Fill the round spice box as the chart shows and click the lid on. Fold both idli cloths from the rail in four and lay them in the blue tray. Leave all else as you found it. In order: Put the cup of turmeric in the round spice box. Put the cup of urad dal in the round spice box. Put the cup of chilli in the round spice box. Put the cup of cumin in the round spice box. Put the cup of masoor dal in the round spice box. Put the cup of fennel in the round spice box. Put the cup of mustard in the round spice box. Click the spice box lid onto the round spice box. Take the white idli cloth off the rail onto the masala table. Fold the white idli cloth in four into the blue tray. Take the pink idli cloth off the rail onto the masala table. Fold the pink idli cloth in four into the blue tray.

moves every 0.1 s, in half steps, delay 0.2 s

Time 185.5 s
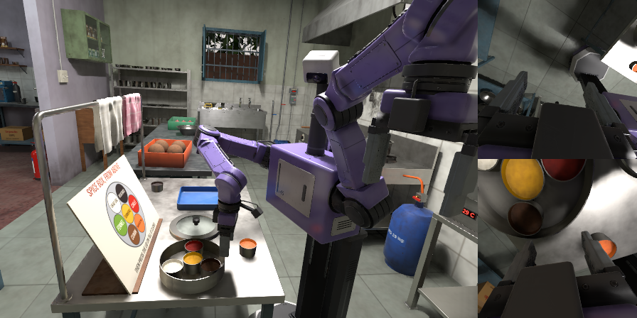C516 R504622428500600500511500599079e476553506 L562531331500600500456500590094e564509409

R547500546500458500500e494508522
R548500548500458500500e494508522
R546500546502460500500e495508517
R543502545502464500500
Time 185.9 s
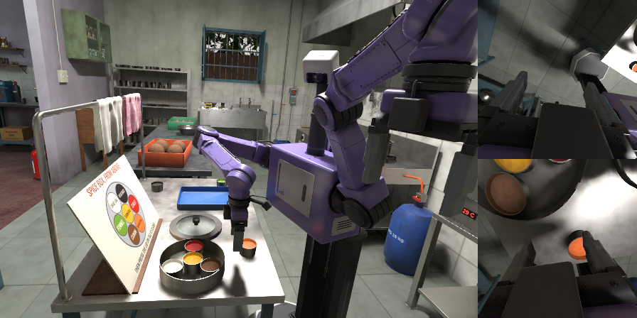C516 R510622435500600500490500600079e475554510 L562531331500600500456500590094e564509408

R539510543502470500500
R534520540500476500500
R529526535500480500500
R524526530500484500500
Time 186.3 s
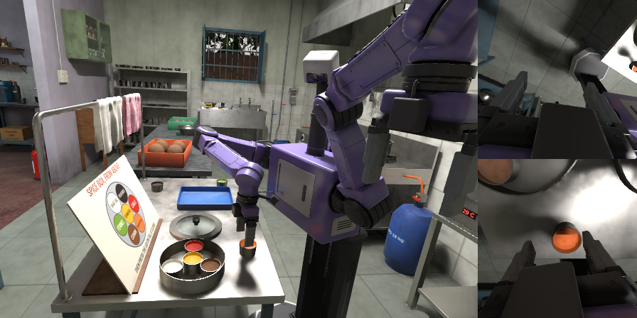C516 R518623443500600500469500595079e474555513 L562531331500600500456500590094e564509408

R516518519
hold
hold
hold
